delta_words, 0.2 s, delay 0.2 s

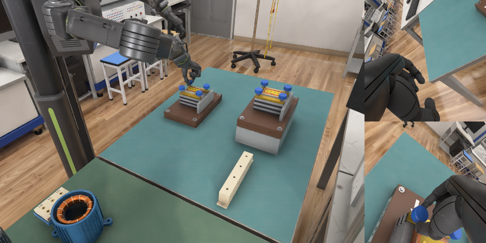R 16 510 999, 0 100 0, 69 0 72, 10, tips 8 23 104, 13 55 105, 6 37 59, -8 34 54, -18 34 49. L -46 436 1365, 0 100 0, -96 0 28, 16, tips 14 -20 90, 14 -59 92, 5 -36 62, -8 -34 55, -18 -33 50. Base. Camera 617, -2 58 81, 100 3 0

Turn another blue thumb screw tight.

R left 1 up 1 away 1 tipaway 0 open 6t506496501i500504500m500500500r500500499l500500500 L left 1 close 1t500500500i500501500m500500500r500500500l500500499 B500500500
